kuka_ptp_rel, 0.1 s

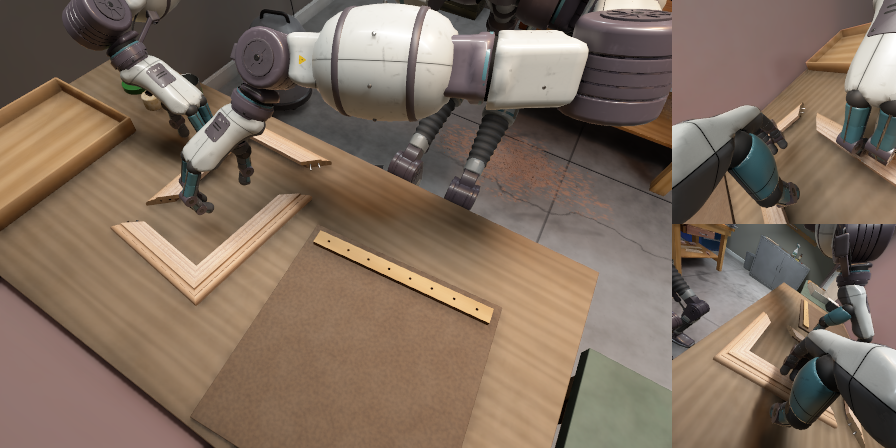R joints 134 67 -97 88 131 -77 -72, 722 -391 54, -1 4 -100, 2 100 4, 52, tips 21 22 153, 30 94 154, 6 94 154. L joints 142 6 -105 86 72 -62 70, 805 -239 74, 1 0 -100, -95 31 -1, 64, tips 21 -16 153, 30 -100 154, 6 -100 154. Torso joints 292. Base. Camera 1097 162 640, -49 -28 -83, -53 85 3

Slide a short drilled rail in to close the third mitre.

R: PTP_REL {A1 0.09, A2 -0.06, A3 0.03, A4 -0.03, A5 -0.01, A6 -0.06, A7 0.09}
R: GRIP(52.4)
L: PTP_REL {A1 -0.70, A2 -1.72, A3 0.02, A4 -4.73, A5 0.93, A6 0.02, A7 -1.58}
L: GRIP(63.9)
SET_torso({t1 -1.0})
